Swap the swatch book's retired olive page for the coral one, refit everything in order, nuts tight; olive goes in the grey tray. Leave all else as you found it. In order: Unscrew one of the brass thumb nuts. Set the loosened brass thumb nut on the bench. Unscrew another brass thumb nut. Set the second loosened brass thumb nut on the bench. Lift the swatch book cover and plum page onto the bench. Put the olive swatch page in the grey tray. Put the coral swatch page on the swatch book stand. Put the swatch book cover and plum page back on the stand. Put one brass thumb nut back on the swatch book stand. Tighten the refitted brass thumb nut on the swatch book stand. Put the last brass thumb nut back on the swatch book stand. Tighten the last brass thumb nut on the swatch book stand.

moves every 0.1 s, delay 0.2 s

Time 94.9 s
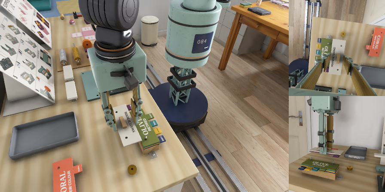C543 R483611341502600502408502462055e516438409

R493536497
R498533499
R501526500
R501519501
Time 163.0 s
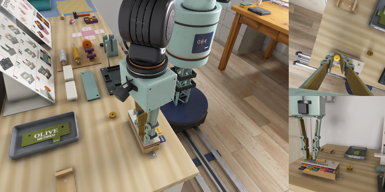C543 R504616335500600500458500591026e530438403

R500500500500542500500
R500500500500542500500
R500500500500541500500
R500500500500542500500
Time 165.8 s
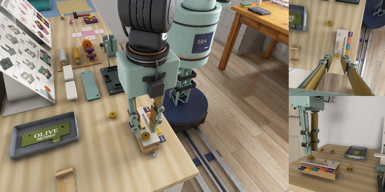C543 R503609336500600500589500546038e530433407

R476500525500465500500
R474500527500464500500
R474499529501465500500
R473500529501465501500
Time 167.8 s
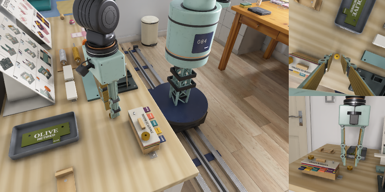C543 R472624368500600500442500582038e504436417

R500508500
R500512500
R500512500
R500509500
R500505500
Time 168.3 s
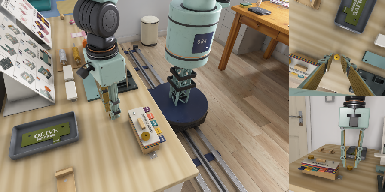C543 R472627368500600500442500582038e503439415

R500501500
R500501500500500500478
hold
hold
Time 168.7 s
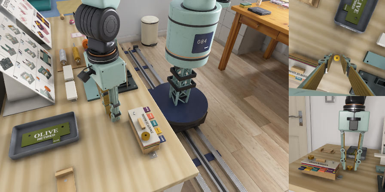C543 R472629368500600500442500582038e503440414

hold
hold
hold
hold
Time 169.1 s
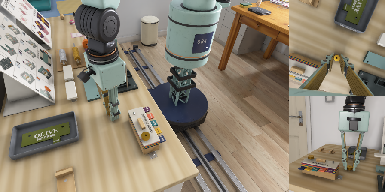C543 R472629368500600500442500582025e503440414

hold
R500494500
R500487500
R500473500
R500462500500499500500
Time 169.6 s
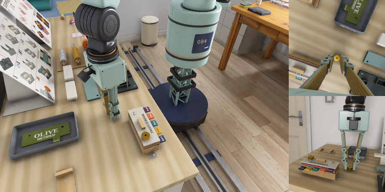C543 R472627368500600500442500582025e503438415

R501457500501495500500
R503462499501488500500
R509476496501476499500
R515486494501464499500
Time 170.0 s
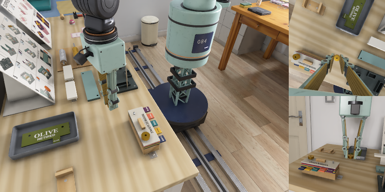C543 R473611368499600499436500577025e509428423

R523496491501458500500
R529500489501455500500
R532500488500455500500
R531500489500456499500
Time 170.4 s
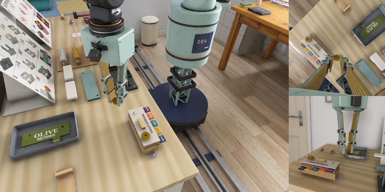C543 R482608365499600500405499530025e515425421

R526499491500457499500
R519500492500459499500
R512502495500470499500
R506504498499482499500
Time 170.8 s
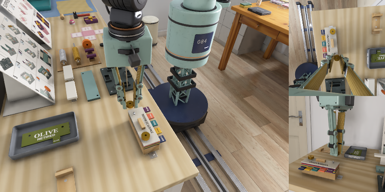C543 R492608361499600500405499469025e522424418

R502506499499492499500
R500507500
R500507500
R500505501
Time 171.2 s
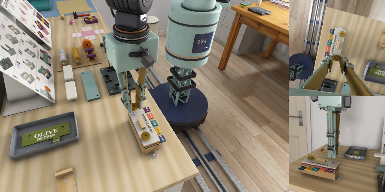C543 R494610360500600500412500453025e522425417

R500503500
R500502500
R500501500
hold
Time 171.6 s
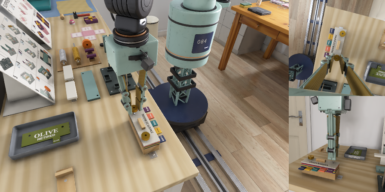C543 R494611360500600500412500453025e522426416

hold
R500501500
R500503500
R500505500
R500505500
R500505500
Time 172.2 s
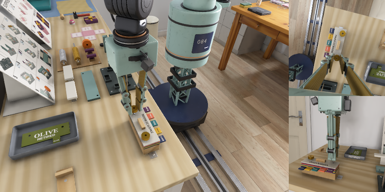C543 R494612361500600500412500453025e521427416

R500505500
R500504500
hold
hold
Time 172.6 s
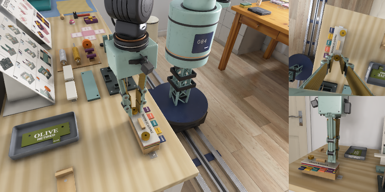C543 R494615360500600500412500453025e521429415

R500500500500517500500
R500500500500534500500
R500500500500542500500
R500500500500542500500
